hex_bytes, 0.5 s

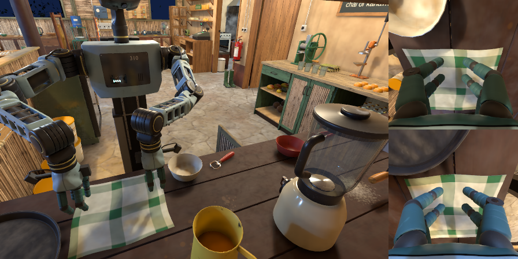R -325 469 385, 0 100 1, -31 0 95, 34, tips 19 -25 131, 19 25 131, -19 25 131, -19 -25 131. L -119 469 469, 2 100 0, 32 -1 -95, 33, tips 19 25 131, 19 -25 131, -19 -25 131, -19 25 131. Camera 1400, 1 50 87, 100 -2 0

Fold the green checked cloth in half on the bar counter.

800807804800800800B1F8008008008008008008008008008008008007ED80480A80F7F37F7B3D800800800800800800800800800800800800
